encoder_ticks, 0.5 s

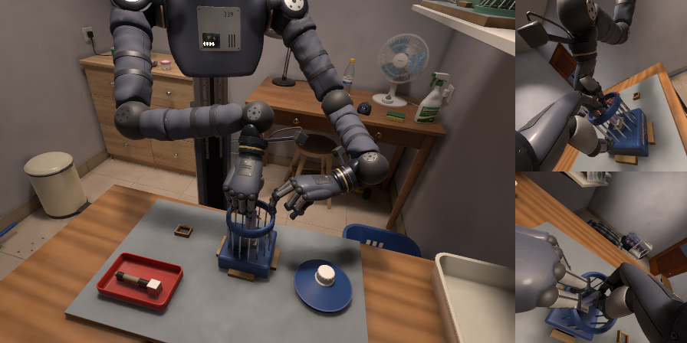R joints 45 7 -63 88 6 -102 89, 553 -14 161, 2 4 -100, 85 -53 -1, 0, tips 15 37 123, 17 52 125, 6 45 63, -11 43 56, -22 42 51. L joints 40 21 -35 60 104 -77 -87, 554 69 157, -2 -51 -86, 6 86 -51, 47, tips 15 -16 124, 23 -77 126, 6 -77 125, -10 -41 66, -21 -39 59. Torso joints 784. Base. Camera 1008 -162 614, -78 27 -57, 29 96 6
2565,2128,1332,3048,2119,887,3057,0,15,37,123,17,52,125,6,45,63,-11,43,56,-22,42,51,2507,2290,1647,2731,3235,1168,1053,47,15,-16,124,23,-77,126,6,-77,125,-10,-41,66,-21,-39,59,784,0,0,2048

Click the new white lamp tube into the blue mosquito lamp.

2570,2126,1338,3054,2126,869,3046,0,17,54,117,20,34,117,6,46,63,-10,43,56,-22,42,50,2506,2292,1644,2730,3230,1168,1055,43,15,-16,124,24,-76,125,6,-71,124,-10,-41,66,-21,-39,59,783,0,0,2048
